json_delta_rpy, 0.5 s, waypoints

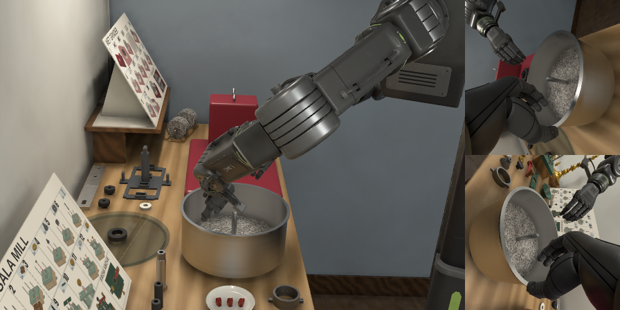R 383 -7 173, 42 -5 -91, 10 100 -1, 34, tips 13 16 105, 17 62 105, 4 63 105, -10 63 102, -23 65 92. L 410 239 172, 42 -5 -91, 10 99 0, 34, tips 13 -16 105, 18 -63 105, 3 -63 105, -10 -63 102, -23 -65 92. Base. Camera -25 1249 795, 33 -85 -40, -92 -38 5

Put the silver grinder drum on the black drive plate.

{"right": {"position": {"x": 1.4, "y": -2.7, "z": -51.4}, "rotation": {"roll": 0.5, "pitch": 0.2, "yaw": -0.5}, "grip": 0.31, "thumb": {"thumb_x": 0.0, "thumb_y": 5.0, "thumb_z": 0.0}, "index": {"index_x": 0.0, "index_y": -4.0, "index_z": 0.0}, "middle": {"middle_x": 0.0, "middle_y": -5.0, "middle_z": 0.0}, "ring": {"ring_x": 0.0, "ring_y": -5.0, "ring_z": 0.0}, "little": {"little_x": 0.0, "little_y": -5.0, "little_z": 0.0}}, "left": {"position": {"x": 1.0, "y": -3.7, "z": -51.4}, "rotation": {"roll": 0.4, "pitch": 0.2, "yaw": -0.5}, "grip": 0.28, "thumb": {"thumb_x": 0.0, "thumb_y": -6.0, "thumb_z": 0.0}, "index": {"index_x": 0.0, "index_y": 4.0, "index_z": 0.0}, "middle": {"middle_x": 0.0, "middle_y": 5.0, "middle_z": 0.0}, "ring": {"ring_x": 0.0, "ring_y": 5.0, "ring_z": 0.0}, "little": {"little_x": 0.0, "little_y": 5.0, "little_z": 0.0}}}
